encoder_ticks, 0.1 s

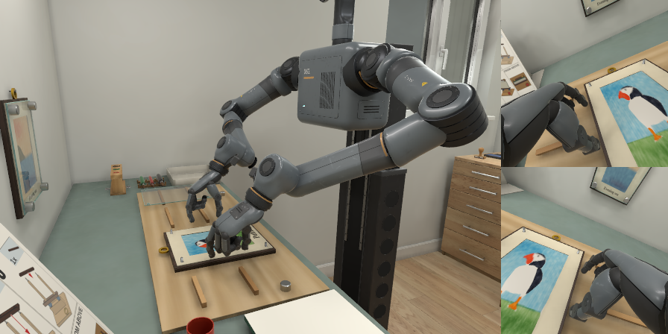R joints 43 46 -83 112 12 -65 108, 497 -27 50, -3 25 -97, 98 -16 -8, 43, tips 16 6 124, 27 87 125, 6 44 75, -13 40 67. L joints 26 72 -67 117 18 -43 91, 501 208 50, -5 -23 -97, -99 -11 7, 44, tips 17 -5 124, 27 -87 125, 6 -44 75, -13 -40 66. Torso joints 729. Base. Camera 735 886 425, -38 -89 -23, -92 39 0
2537,2571,1108,3323,2190,1312,3281,43,16,6,124,27,87,125,6,44,75,-13,40,67,2340,2862,1286,3381,2248,1561,3079,44,17,-5,124,27,-87,125,6,-44,75,-13,-40,66,729,0,0,2048

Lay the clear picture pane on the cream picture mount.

2536,2597,1117,3346,2199,1313,3273,40,17,7,124,27,85,125,6,44,75,-13,40,67,2350,2857,1287,3398,2254,1537,3080,40,17,-7,124,27,-85,125,6,-44,75,-13,-40,67,729,0,0,2048
